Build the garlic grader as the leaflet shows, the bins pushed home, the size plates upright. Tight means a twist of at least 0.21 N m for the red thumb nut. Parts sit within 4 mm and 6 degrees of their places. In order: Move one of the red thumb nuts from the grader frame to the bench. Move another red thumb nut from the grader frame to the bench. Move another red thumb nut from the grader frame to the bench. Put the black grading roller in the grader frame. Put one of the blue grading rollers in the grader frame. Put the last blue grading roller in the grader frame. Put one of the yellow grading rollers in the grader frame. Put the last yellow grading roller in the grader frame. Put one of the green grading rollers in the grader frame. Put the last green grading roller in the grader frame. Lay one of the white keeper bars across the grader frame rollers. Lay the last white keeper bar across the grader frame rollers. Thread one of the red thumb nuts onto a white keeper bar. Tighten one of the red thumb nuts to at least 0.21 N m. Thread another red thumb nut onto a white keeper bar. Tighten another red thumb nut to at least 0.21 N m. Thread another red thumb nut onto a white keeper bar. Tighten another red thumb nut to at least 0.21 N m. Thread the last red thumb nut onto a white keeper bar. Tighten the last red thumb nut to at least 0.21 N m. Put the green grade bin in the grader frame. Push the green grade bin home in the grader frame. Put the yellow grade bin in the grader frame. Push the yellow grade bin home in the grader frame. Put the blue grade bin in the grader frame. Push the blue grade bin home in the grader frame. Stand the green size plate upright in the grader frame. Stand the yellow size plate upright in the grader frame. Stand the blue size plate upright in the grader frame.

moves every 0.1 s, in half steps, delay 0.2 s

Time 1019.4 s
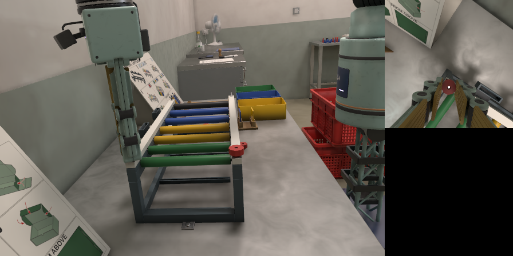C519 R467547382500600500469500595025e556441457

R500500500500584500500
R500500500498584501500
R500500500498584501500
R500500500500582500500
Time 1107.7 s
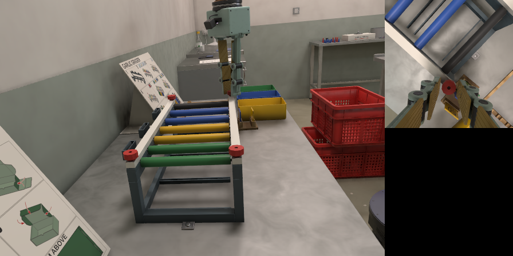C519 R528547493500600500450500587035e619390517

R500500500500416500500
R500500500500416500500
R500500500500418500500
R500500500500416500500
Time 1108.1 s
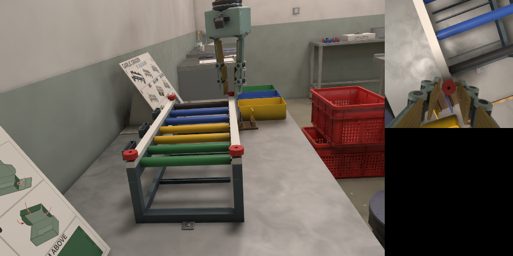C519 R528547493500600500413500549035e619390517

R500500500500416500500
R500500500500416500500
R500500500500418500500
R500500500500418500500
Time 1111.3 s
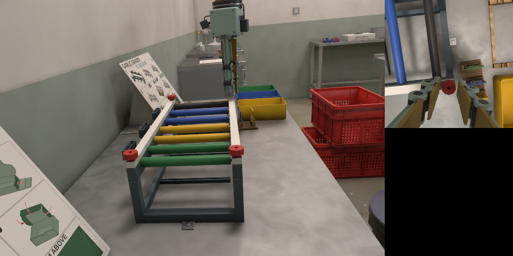C519 R528547493500600500529500596035e619390517

R500500500500494500500
hold
hold
R500500500500500500479
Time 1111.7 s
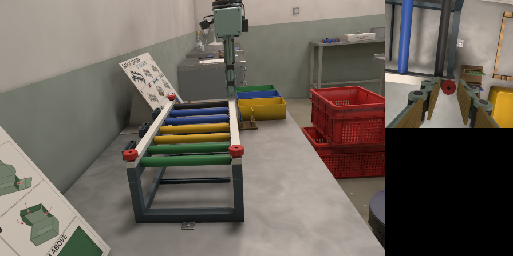C519 R528547493500600500512500599035e619390517

hold
hold
hold
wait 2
R500500500500514500500
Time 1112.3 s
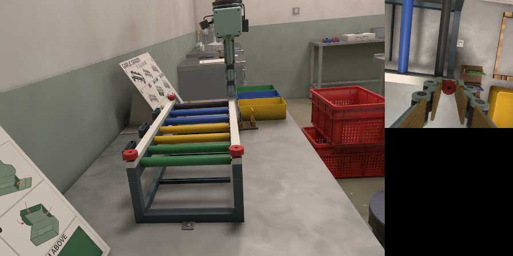C519 R528547493500600500512500599026e619390517

R500500500500546500500
R500500500500572500500
R500500500500582500500
R500500500500582500500
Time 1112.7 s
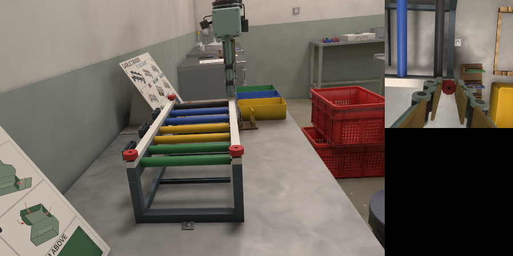C519 R528547493500600500527500596026e619390517

R500500500500582500500
R500500500500584500500
R500500500500584500500
R500500500500582500500
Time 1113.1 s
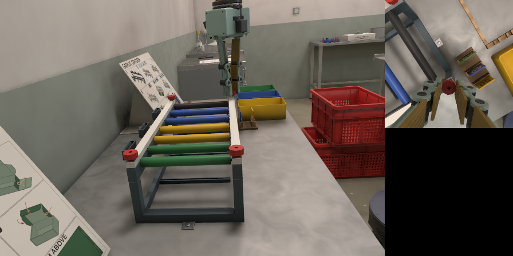C519 R528547493500600500577500564026e619390517

R500500500500584500500
R500500500500584500500
R500500500500582500500
R500500500500582500500
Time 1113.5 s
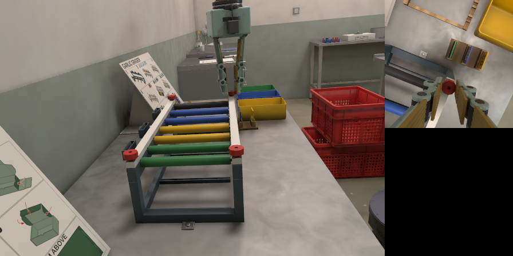C519 R528547493500600500600500507026e619390517

R500500500500584500500
R500500500500584500500
R500500500500584500500
R500500500500584500500
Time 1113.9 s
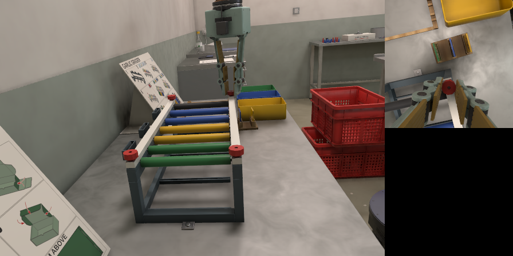C519 R528547493500600500585500448026e619390517

R500500500500584500500
R500500500500582500500
R500500500500582500500
R500500500500584500500
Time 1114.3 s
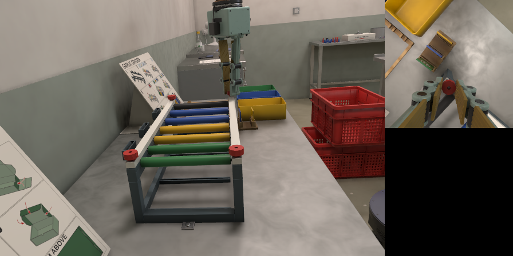C519 R528547493500600500539500408026e619390517

R500500500500584500500
R500500500500584500500
R500500500500582500500
R500500500500582500500
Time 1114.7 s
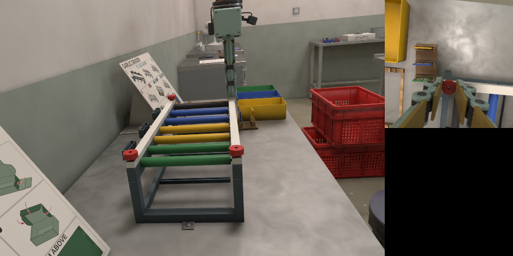C519 R528547493500600500478500402026e619390517

R500500500500584500500
R500500500500584500500
R500500500500584500500
R500500500500584500500
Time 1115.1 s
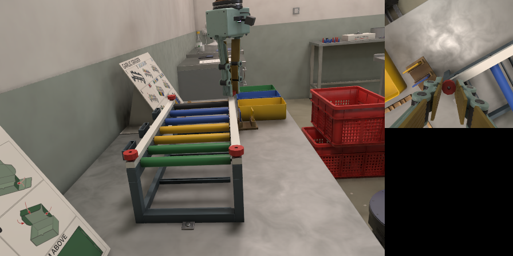C519 R528547493500600500426500433026e619390517

R500500500500582500500
R500500500500582500500
R500500500500584500500
R500500500500584500500
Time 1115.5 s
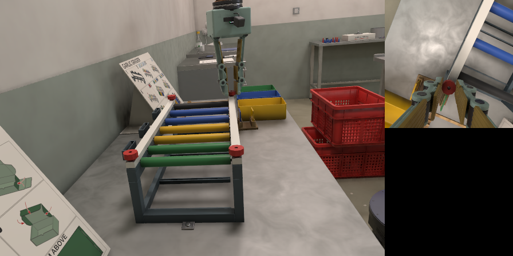C519 R528547493500600500401500489026e619390516

R500500500500584500500
R500498500500582500500
R500498500498580501500
R500498500498568501500
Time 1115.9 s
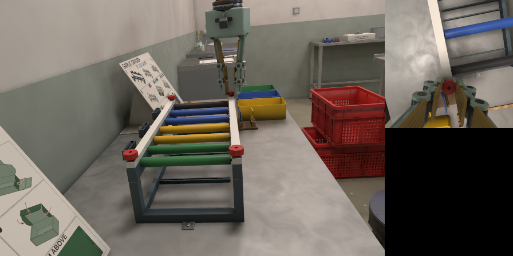C519 R528547493500600500413500549026e619390516

R500500500500552500510
R500498500499528498508
hold
R500500500500500500500
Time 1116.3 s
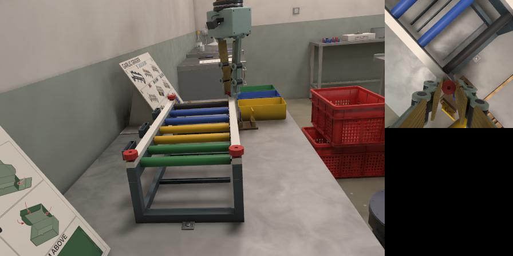C519 R528547493499600500447499585026e619390516

R500502500
hold
R501498502500490500500
R500500500500458500500
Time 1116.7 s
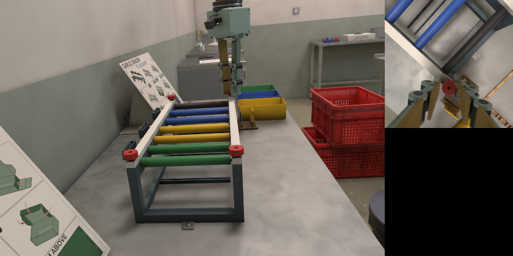C519 R528547493500600500451500587034e619390517

R500500500500430500500
R500500500500418500500
R500500500500416500500
R500500500500416500500
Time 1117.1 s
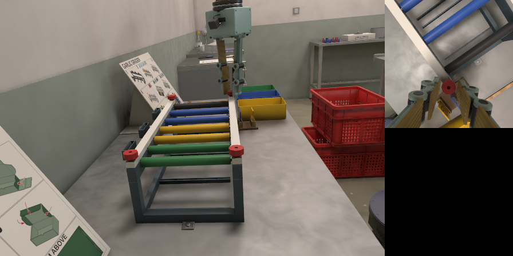C519 R528547493500600500429500570034e619390517

R500500500500418500500
R500500500500418500500
R500500500500416500500
R500500500500416500500
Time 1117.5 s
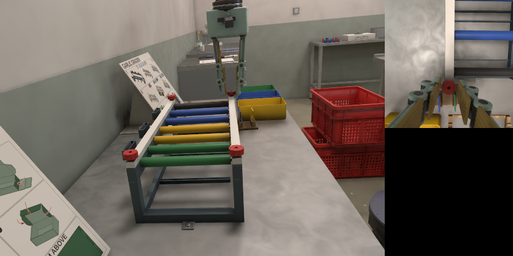C519 R528547493500600500401500516034e619390517

R500500500500418500500
R500500500500416500500
R500502500500416500500
R500500500500416500500
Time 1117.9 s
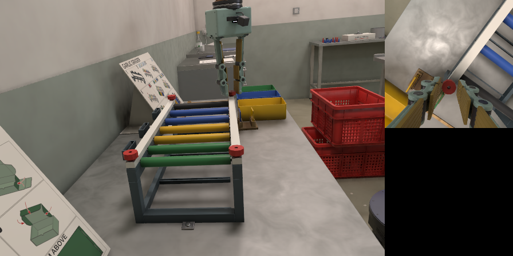C519 R528547493500600500410500455034e619390517

R500500500500418500500
R500500500500418500500
R500500500500418500500
R500500500501416502500
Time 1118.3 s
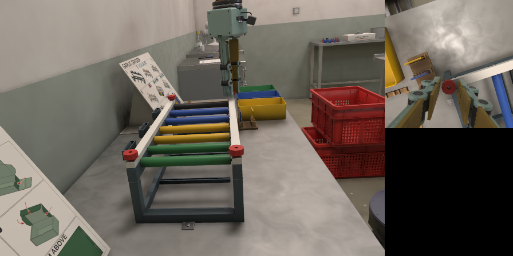C519 R528547493500600499453499412034e619390517

R500500500501416502500
R500500500500418500500
R500500500502418499500
R500500500500416500500
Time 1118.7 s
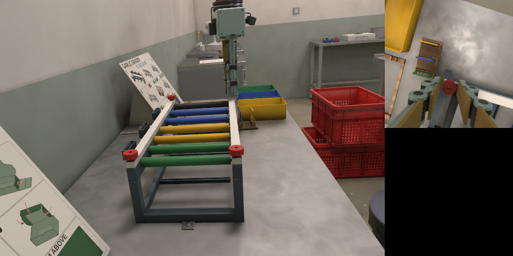C519 R528547493499600500513500401034e619390517

R500500500500416500500
R499500503500418500500
R500500500500418500500
R500500500500416500500
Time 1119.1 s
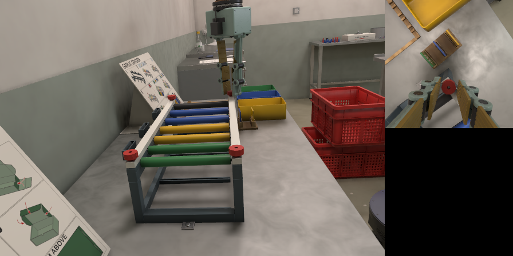C519 R528547493500600500568500427034e619390517

R500500500500416500500
R500500500500418500500
R500500500500418500500
R500498500500416500500
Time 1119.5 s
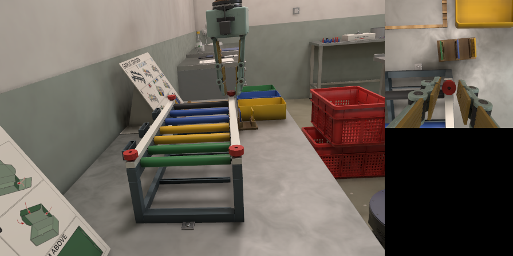C519 R528547493500600500598500480034e619390517

R500500500500416500500
R500500500500416500500
R500500500500418500500
R500500500500418500500
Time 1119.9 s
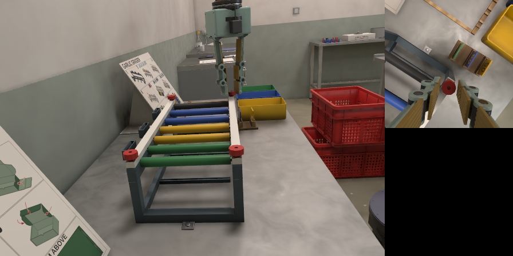C519 R528547493500600500591500541034e619390517

R500500500500418500500
R500500500500418500500
R500500500500426500500
R500500500500442500500
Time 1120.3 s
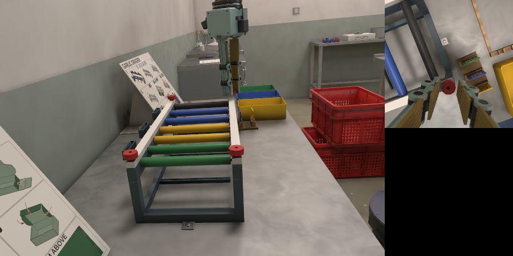C519 R528547493500600500551500586034e619390517

R500500500500468500500
hold
hold
R500500500498500501479
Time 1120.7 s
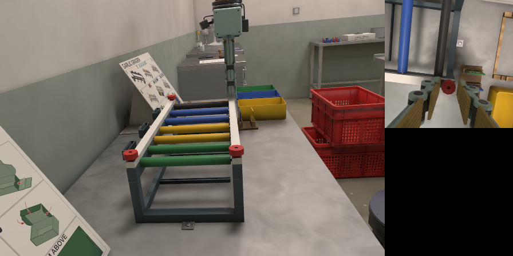C519 R528547493500600500511500599034e619390517

hold
R500500500500500500500
hold
hold
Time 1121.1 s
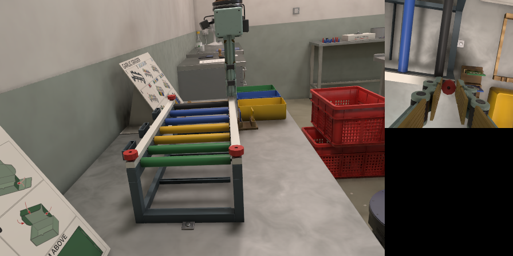C519 R528547493500600499510501600025e619390517

R500500500500522500500
R500500500500556500500
R500500500502578499500
R500500500500582500500
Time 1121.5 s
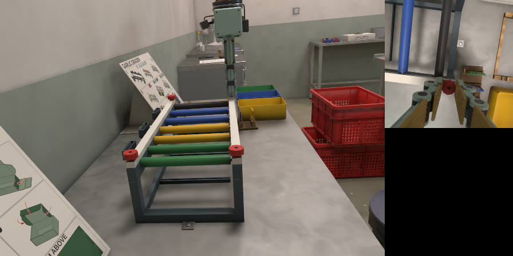C519 R528547493500600499516501599025e619390517

R500500500500584500500
R500500500500584500500
R500500500500584500500
R500500500500582500500
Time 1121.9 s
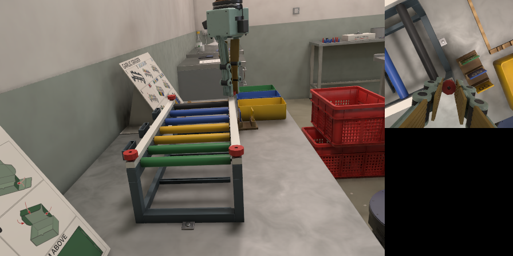C519 R528547493500600500568500573025e619390517

R500500500500582500500
R500500500500584500500
R500500500500584500500
R500500500500584500500
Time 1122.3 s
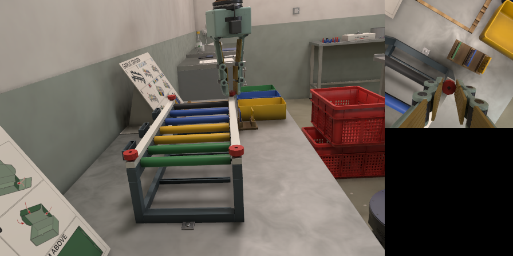C519 R528547493500600500598500520025e619390517

R500500500500582500500
R500500500500582500500
R500500500500584500500
R500500500500584500500
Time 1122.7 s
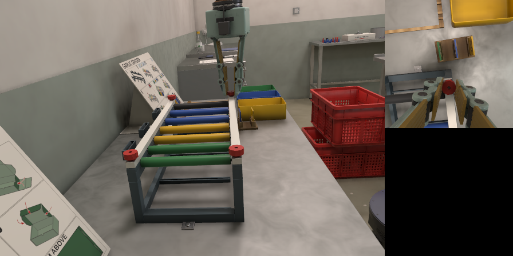C519 R528547493500600500591500459025e619390516

R500500500500582500500
R500500500500582500500
R500500500500584500500
R500500500500584500500
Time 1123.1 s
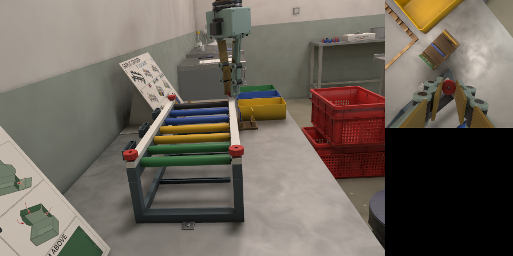C519 R528547493500600500551500414025e619390516

R500500500500584500500
R500500500500582500500
R500500500500584500500
R500500500500584500500
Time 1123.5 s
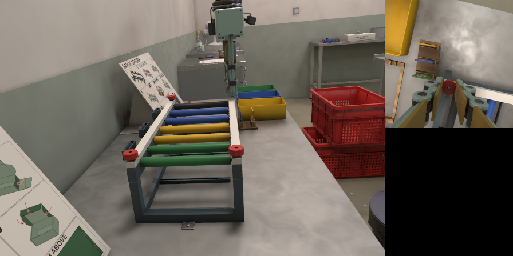C519 R528547493500600500491500400025e619391516

R500500500500584500500
R500500500500582500500
R500500500500582500500
R500500500500582500500
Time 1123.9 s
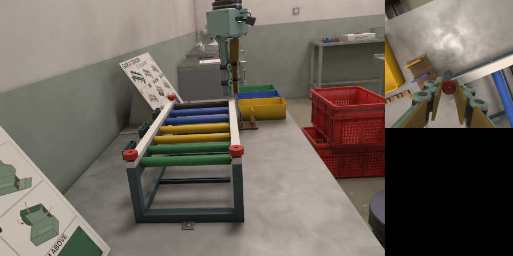C519 R528547493500600500435500424025e619391517

R500500500501584502500
R500500500501584502500
R500500500500584500500
R500498500498584501500
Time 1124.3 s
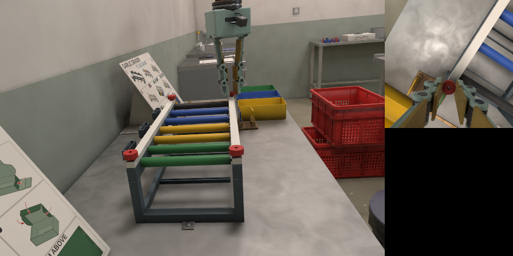C519 R528547493500600500403500476025e619391516

R501498502498582501500
R500498500500584500500
R500498500500584500500
R500498500500578500500
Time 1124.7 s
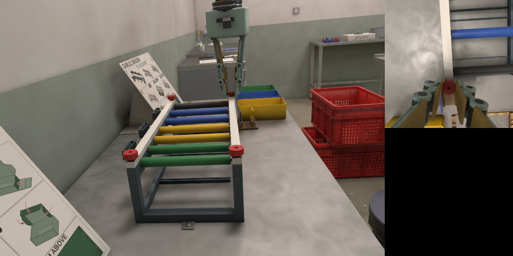C519 R528547493500600500407500537025e619390517

R500498500500568500500
R500498500500548500510
R500498500500522500500
hold
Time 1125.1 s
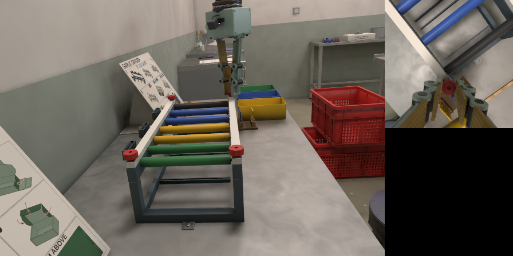C519 R528547493500600500442500581025e619390517

hold
hold
hold
R501502502500482500500
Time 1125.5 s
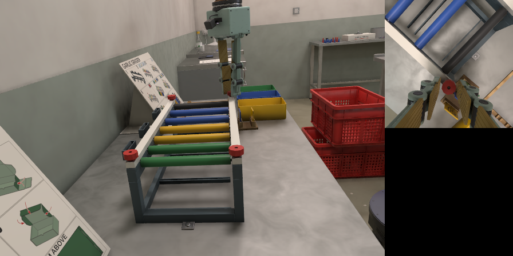C519 R528547493500600500450500587035e619390517

R500502500500448500500
R500500500500424500500
R500500500500416500500
R500500500500416500500
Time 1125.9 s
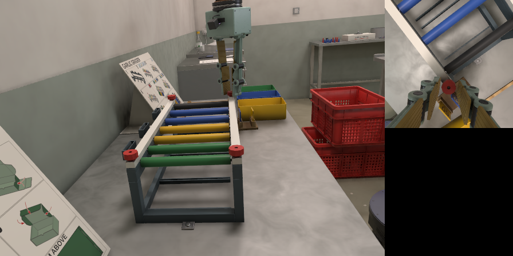C519 R528547493500600500430500572035e619390517

R500500500500416500500
R500500500500418500500
R500500500500418500500
R500500500500416500500
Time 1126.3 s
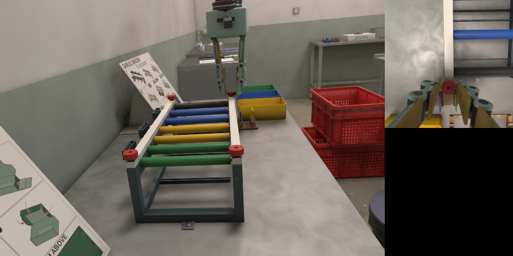C519 R528547493500600500402500518035e619390517

R500500500500416500500
R500500500500416500500
R500500500500418500500
R500500500500418500500
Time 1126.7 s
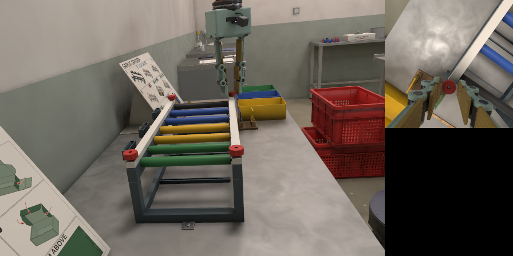C519 R528547493500600500410500457035e619390517

R500500500500416500500
R500500500500416500500
R500500500500416500500
R500500500500418500500
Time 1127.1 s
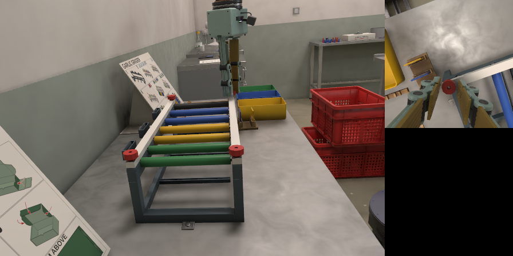C519 R528547493500600500451500413035e619390517

R500500500500418500500
R500500500500416500500
R500500500500416500500
R500500500500418500500
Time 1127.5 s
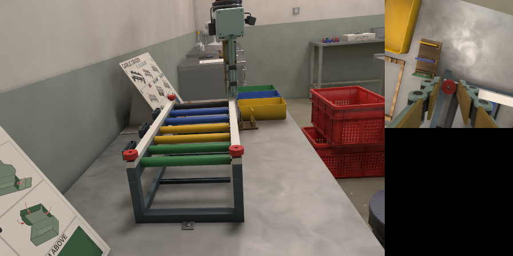C519 R528547493500600500511500401035e619390517

R500500500500418500500
R500500500500416500500
R500500500500416500500
R500500500500416500500
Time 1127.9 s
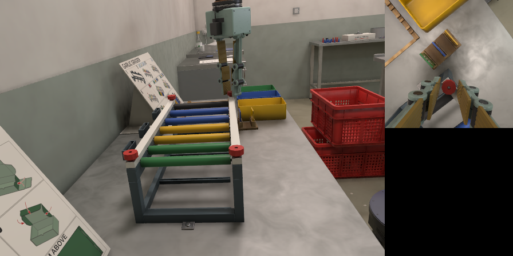C519 R528547493500600500566500425035e619390517

R500500500500418500500
R500500500500418500500
R500500500500422500500
R500500500500434500500
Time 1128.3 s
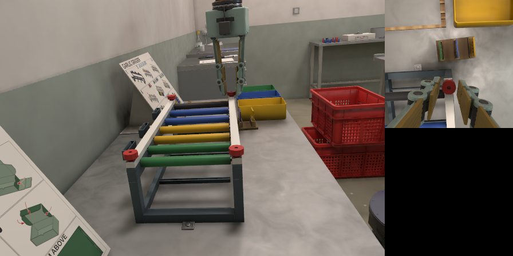C519 R528547493500600500597500478035e619390517

R500500500500454500500
hold
R500500500500496500500
hold
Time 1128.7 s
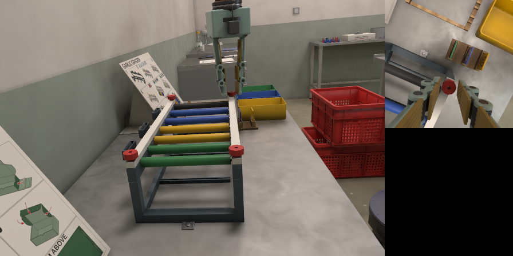C519 R528547493500600500598500520035e619391517

hold
R500500500500500500479
hold
hold
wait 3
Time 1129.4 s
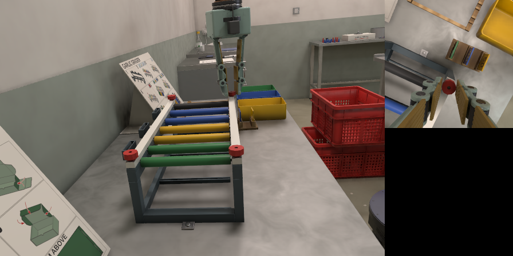C519 R528547493500600500598500520027e619391517

R500500500500518500500
R500500500500550500500
R500500500500574500500
R500498500500582500500
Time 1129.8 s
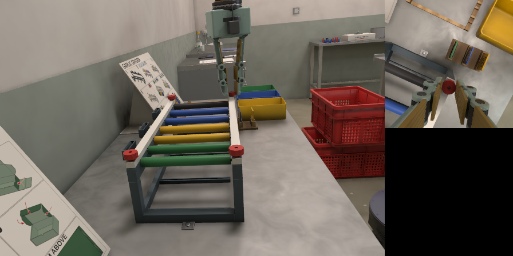C519 R528547493500600500599500516026e619391517

R500498500500582500500
R500498500500580500500
R500498500500580500500
R500498500500582500500
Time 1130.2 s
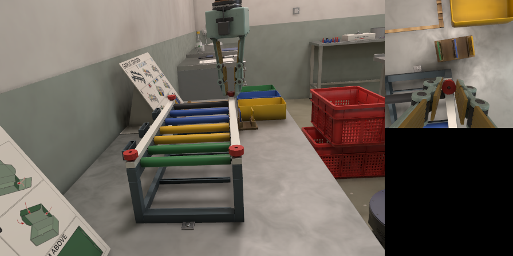C519 R528547493500600500591500459026e619391517

R500498500500582500500
R500498500500582500500
R500498500500580500500
R500498500500582500500
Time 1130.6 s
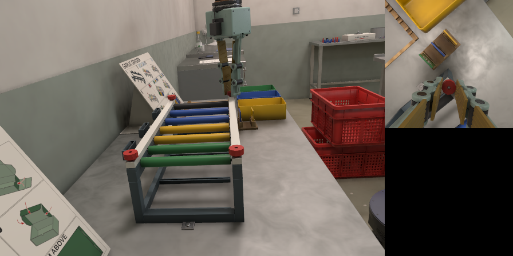C519 R528547493500600500552500415026e619391517

R500498500500582500500
R500498500500582500500
R500498500500580500500
R500498500500580500500
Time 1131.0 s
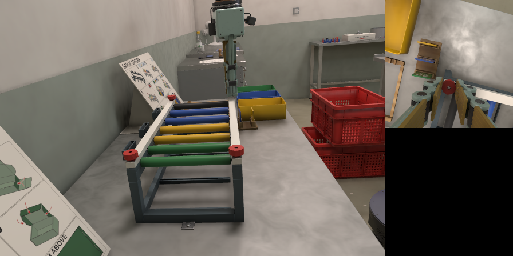C519 R528547493500600500494500400026e619390517

R500498500500582500500
R500498500500582500500
R500498500500580500500
R500498500500580500500
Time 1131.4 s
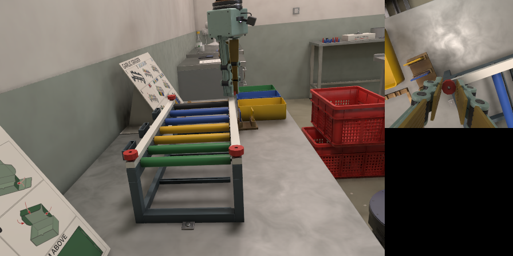C519 R528547493500600500439500421026e619390517

R500498500500582500500
R500498500500582500500
R500498500500584500500
R500498500500582500500
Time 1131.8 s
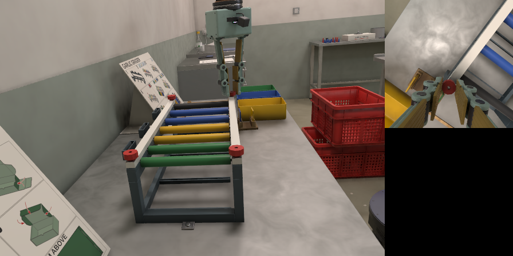C519 R528547493500600500405500469027e619390517

R500500500500582500500
R500500500500574500500
R500500500500546500500
hold
